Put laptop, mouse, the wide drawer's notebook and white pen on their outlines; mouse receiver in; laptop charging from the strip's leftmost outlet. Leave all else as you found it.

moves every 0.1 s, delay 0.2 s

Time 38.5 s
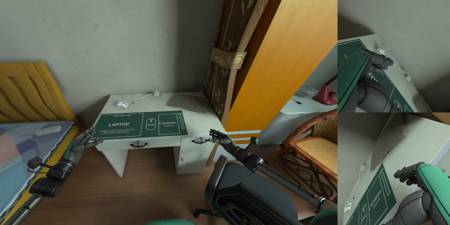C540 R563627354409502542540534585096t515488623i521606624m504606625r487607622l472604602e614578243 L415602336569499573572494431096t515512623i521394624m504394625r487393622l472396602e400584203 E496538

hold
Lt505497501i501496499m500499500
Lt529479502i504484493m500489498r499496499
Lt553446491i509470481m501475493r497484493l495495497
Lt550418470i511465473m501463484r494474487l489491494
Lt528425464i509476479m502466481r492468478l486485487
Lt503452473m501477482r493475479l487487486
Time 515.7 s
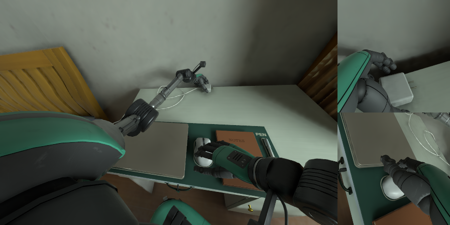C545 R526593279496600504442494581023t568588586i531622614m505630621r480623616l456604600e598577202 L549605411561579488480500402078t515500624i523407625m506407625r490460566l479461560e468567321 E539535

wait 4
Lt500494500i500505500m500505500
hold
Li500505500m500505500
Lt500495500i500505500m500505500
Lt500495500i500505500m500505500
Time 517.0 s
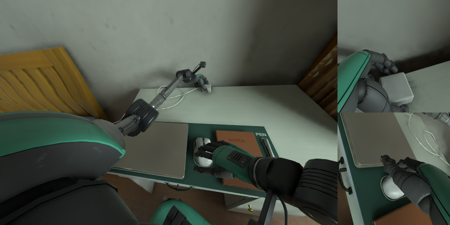C545 R526593279496600504442494581023t568588586i531622614m505630621r480623616l456604600e598577202 L549605411561579488480500402058t515490624i523417625m506417625r490460566l479461560e468567321 E539535

Lt500496500i500505500m500505500
Lt500499500i501500500m500501500
Lt501475495i499511498m500511497r500500498l500500498
Lt504451483i498523495m499522492r500500497l500500497
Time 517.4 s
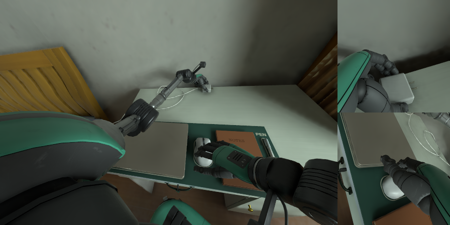C545 R526593279496600504442494581023t568588586i531622614m505630621r480623616l456604600e598577202 L549605411561579488480500402052t515487624i524421625m506421625r490460566l479461560e468567321 E539535

Lt507439469i497532490m499531487
Lt508441470i497532490r500500497l501500497
Lt508440468i497535489m499534486r500500497
Ll501499498
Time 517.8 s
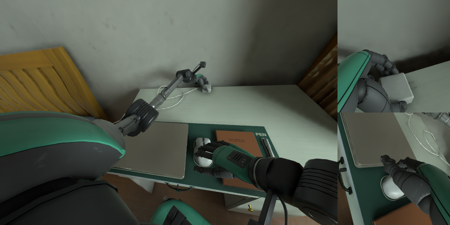C545 R526593279496600504442494581023t568588586i531622614m505630621r480623616l456604600e598577202 L549605411561579488480500402047t515483624i524422625m507421625r490460563l479461557e468567321 E539535

Lr500500497l500500498
Lt509439466l500500498
R509492503501502500500 L495489496501501504500
R525479509502506501500 L487469490503501511500t510438466r500499497l500499498
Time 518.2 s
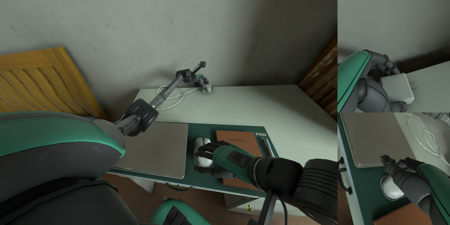C545 R526593279496600504442494581023t568588586i531622614m505630621r480623616l456604600e598577202 L549605411560579488480500402047t514485624i525424625m509422625r490460559l479461554e468567321 E539535

R537469514503509501500 L478455486505501517500
R540466515504510501500 L472455484505501519500
R541466515504510501500 L468466485505502519500
R541466515503510501500 L466477488505502519500r499499499l500499499
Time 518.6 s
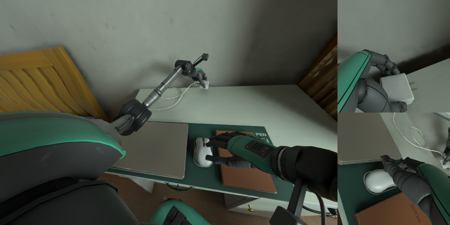C545 R539583284495600508451490587023t568588586i531622614m505630621r480623616l456604600e602572200 L540591406544590492479501402047t514485624i525424625m509423625r490459557l479460552e459566323 E539535

R541466515503510501500 L463486489505502520500
R541466515503510501500 L461490490504501520500e475489503
R541466515504510501500 L460492490504501520500t511437465r500498499
R540465515504510501500 L460492490505501520500
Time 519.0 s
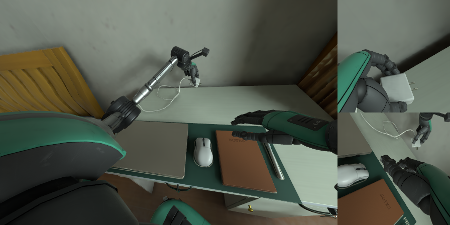C545 R556569290495599513464486592023t568588586i531622614m505630621r480623616l456604600e606566199 L525584401518598498477502403047t514485624i526424625m509423625r490459556l478459551e448563324 E539535

R541466515504510501500 L460493490505502520500
R541466515503510501500 L460492490505502520500
R532473512502508501500 L460493490504501520500
R515486506 L460493490504501520500
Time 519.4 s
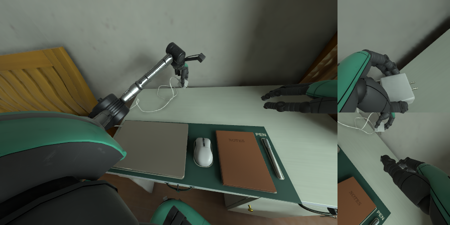C545 R573555297495598519478480595023t568588586i531622614m505630621r480623616l456604600e609560201 L507582397490599506474503403047t516485625i525424625m509423625r490457556l478459551e438559324 E539535

R503497501501501500500 L460493490505501520500
R499500499 L460493490505502520500t510437465m496532487l500499500
L460494490505501520500
L460494490504501519500
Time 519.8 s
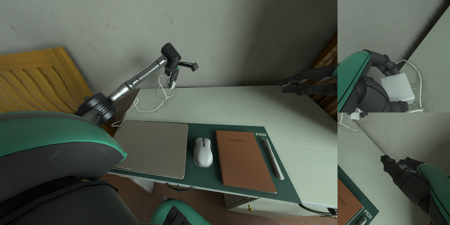C545 R577551299495598520481479596023t568588586i531622614m505630621r480623615l456604600e609558202 L490579394463592513472503404047t517485625i525424625m508423625r490457556l478458551e429555323 E539535

R500500500 L460494490504501519500m499529488
L460494490505501519500
L460495490505501520500
L460495490505501520500
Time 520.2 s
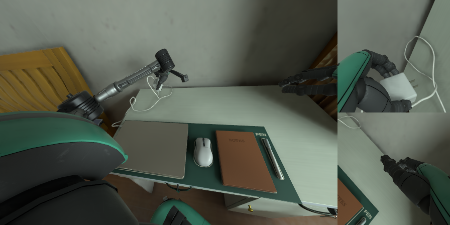C545 R577551299496598521481479596023t568588586i531622614m505630621r480623615l456604600e609558202 L470576389437575521470502405046t523486625i523423625m504426625r490457556l478458551e418549319 E539535

L469496492504501515500t502437465
L484498496502500508500
hold
L501499500t501437465
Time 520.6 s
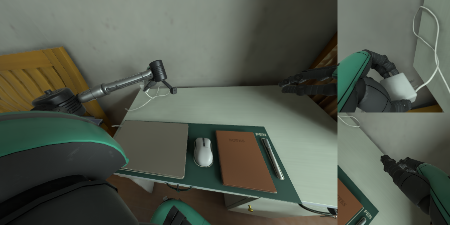C545 R577551299496598521481479596023t568588586i531622614m505630621r480623615l456604600e609558202 L460574387425562525469501405046t522486625i523423625m504426625r490457556l478458551e411543316 E539535

hold
hold
Lt502437465
hold
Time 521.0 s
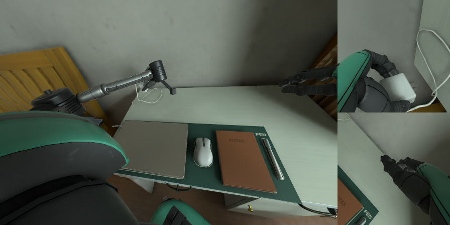C545 R577551299496598521481479596023t568588586i531622614m505630621r480623615l456604600e609558202 L460574387425562525469500405047t520486625i523424625m504425625r490457556l478458551e411543316 E539535

hold
hold
hold
Lt505437465
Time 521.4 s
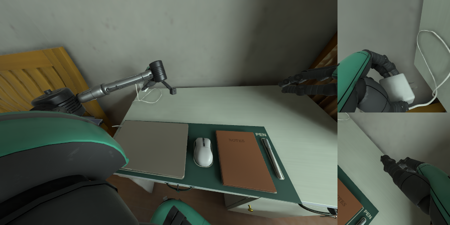C545 R577551299496598521481479596023t568588586i531622614m505630621r480623615l456604600e609558202 L460574387425562524469500405047t516486625i523424625m504424625r490457556l478458551e411543316 E539535

hold
hold
Lt508437466m501531487
hold
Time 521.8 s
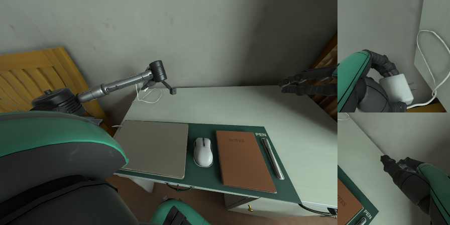C545 R577551299496598521481479596023t568588586i531622614m505630621r480623615l456604600e609558202 L460574387425562524469500405047t512485624i524424625m504423625r490457556l478458551e411543316 E539535

hold
hold
hold
hold
